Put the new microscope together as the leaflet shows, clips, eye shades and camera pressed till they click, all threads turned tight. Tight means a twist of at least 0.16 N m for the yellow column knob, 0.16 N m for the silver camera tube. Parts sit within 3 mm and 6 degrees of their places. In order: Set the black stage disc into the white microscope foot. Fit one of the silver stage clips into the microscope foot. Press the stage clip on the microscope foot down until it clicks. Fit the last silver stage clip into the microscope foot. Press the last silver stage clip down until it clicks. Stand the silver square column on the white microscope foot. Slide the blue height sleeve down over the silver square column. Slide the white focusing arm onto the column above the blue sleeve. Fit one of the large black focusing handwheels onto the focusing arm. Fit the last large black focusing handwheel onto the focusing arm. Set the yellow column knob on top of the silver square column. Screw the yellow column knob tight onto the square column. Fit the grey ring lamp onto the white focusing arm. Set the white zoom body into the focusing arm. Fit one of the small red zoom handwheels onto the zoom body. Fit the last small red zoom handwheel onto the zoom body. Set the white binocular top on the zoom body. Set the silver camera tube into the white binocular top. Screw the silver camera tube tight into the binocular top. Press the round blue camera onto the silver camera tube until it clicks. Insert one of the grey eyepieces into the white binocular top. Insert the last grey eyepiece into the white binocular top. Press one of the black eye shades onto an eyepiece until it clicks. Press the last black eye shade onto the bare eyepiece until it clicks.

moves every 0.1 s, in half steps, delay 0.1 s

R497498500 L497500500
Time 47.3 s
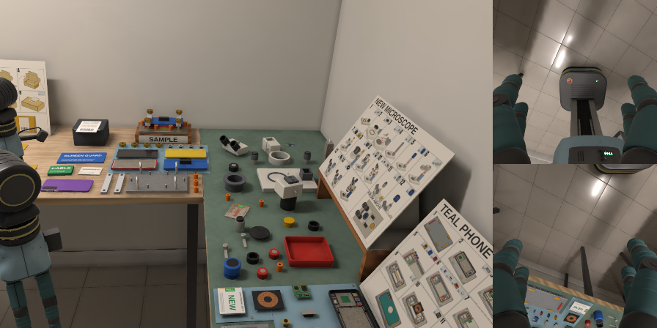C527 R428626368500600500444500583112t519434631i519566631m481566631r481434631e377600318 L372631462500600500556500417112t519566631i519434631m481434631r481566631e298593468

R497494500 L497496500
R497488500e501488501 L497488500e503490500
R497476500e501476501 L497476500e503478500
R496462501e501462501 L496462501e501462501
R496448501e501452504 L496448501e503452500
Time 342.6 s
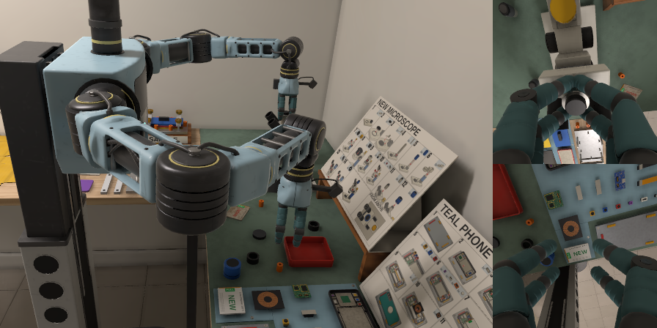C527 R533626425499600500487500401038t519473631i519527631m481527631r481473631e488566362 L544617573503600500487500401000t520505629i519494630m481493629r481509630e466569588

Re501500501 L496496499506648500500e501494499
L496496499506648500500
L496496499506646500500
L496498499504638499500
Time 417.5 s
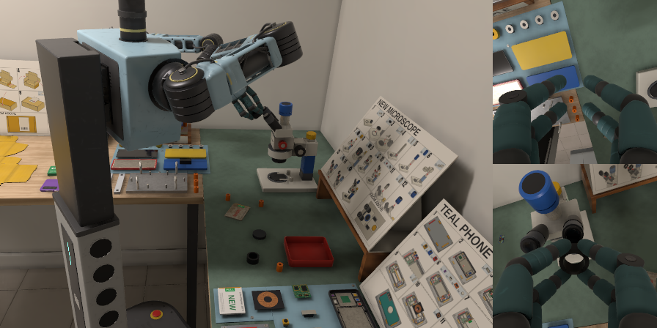C527 R517612564567574508492518402006t519489630i519511630m481510629r481488630e525546502 L478625609500600500599500486018t518517631i519483631m481483631r481517631e402576621

hold
R501498496
R504494496
R507492496501498499500
R510490496
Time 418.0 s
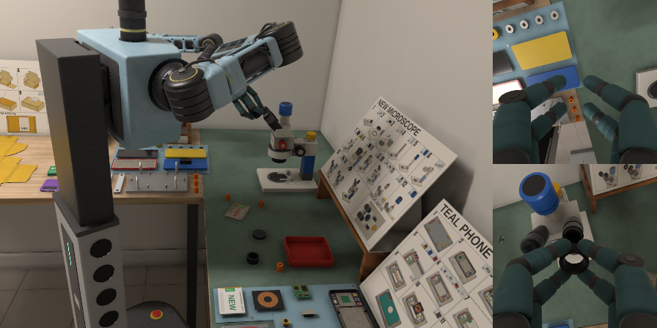C527 R518611563567574508492518402006t519489630i519511630m481510629r481488630e526546502 L478625609500600500599500486018t518517631i519483631m481483631r481517631e402576621

R511490494
R513490496
R513490496
R513490496
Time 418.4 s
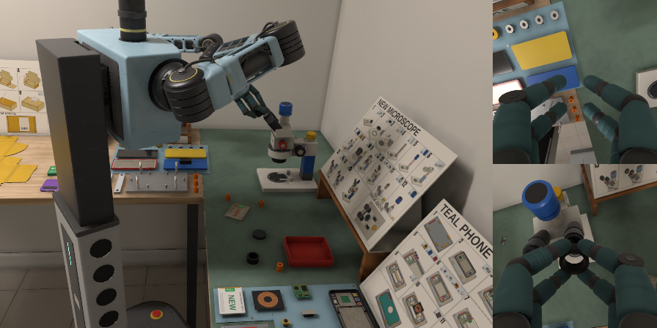C527 R520610563567574509493518402006t519489630i519511630m481510629r481488630e527545501 L478625609500600500599500486018t518517631i519483631m481483631r481517631e402576621

R513494496
R513498496
R513502496
R511504497
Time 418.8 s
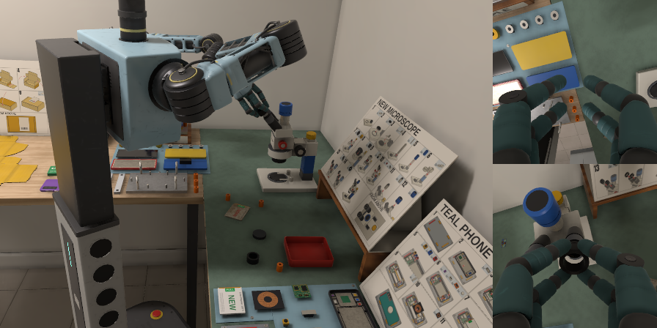C527 R522609563567574509493518402006t519489630i519511630m481510629r481488630e527545499 L478625609500600500599500486018t518517631i519483631m481483631r481517631e402576621

R509506497
R507508499
R506508497
R507508496
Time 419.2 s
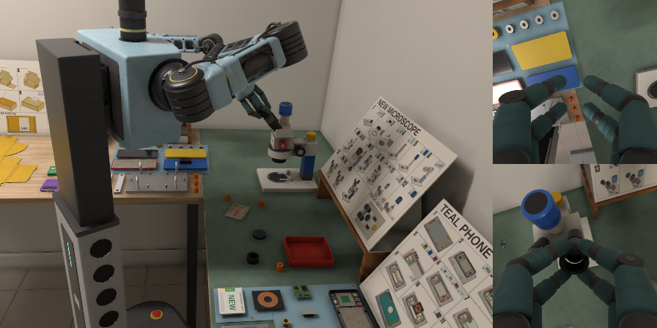C527 R523610563567574509493518402006t519489630i519511630m481510629r481488630e528545499 L478625609500600500599500486018t518517631i519483631m481483631r481517631e402576621

R507508496
R509508497
hold
hold
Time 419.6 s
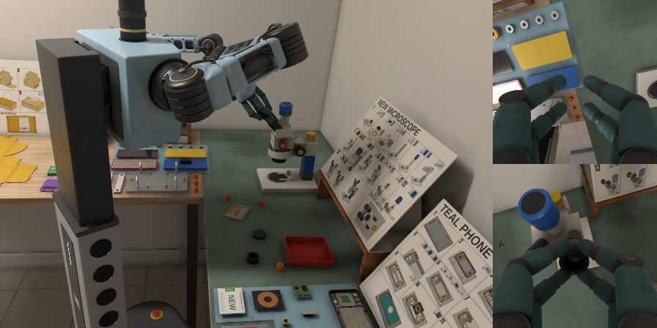C527 R524612563567574509493518402006t519489629i519511630m481510629r481488630e528546499 L478625609500600500599500486018t518517631i519483631m481483631r481517631e402576621

Rt499506498i500489495m500491496r500511495
Rt499507498i500488495m500490496r500512495
Rt499508497i500486493m500488495r500514494
hold
R503504497t499507497
R506506497
R509508497
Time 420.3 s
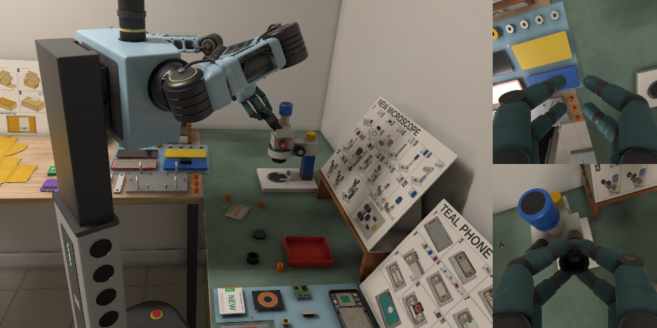C527 R524612563567574509493518402005t520489630i519510630m481509629r481489630e529546499 L477625608500600500599500486018t518517631i519483631m481483631r481517631e402576621

R510508499
R510510499
hold
R510510499
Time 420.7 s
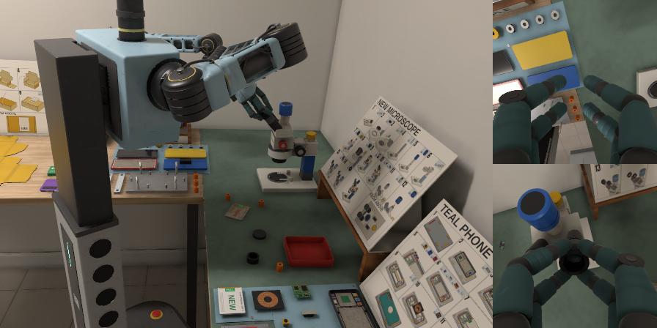C527 R525612563567574509493518402005t520489629i519510630m481509629r481489630e529546498 L477625608500600500599500486018t518517631i519483631m481483631r481517631e403576621

R511512500
hold
hold
hold
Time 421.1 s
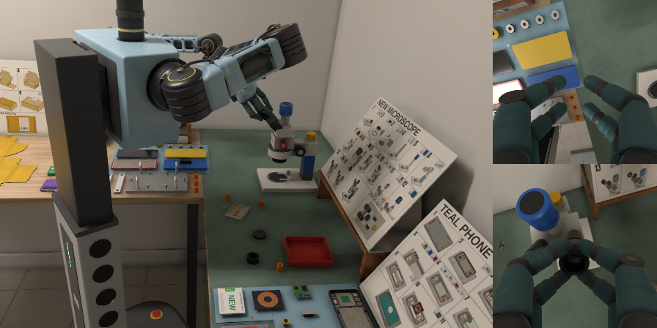C527 R525612563567574509493518402005t520489629i519510630m481509629r481489630e529547498 L477625608500600500599500486018t518517631i519483631m481483631r481517631e403576621

hold
R504504499t499503499i500493498m500494498r500507498
R501500499t499500500i500499500m500499500r500501500
Rt500498500i500502500m500502500r500498500
Rt500496500i500504500m500504500r500496500
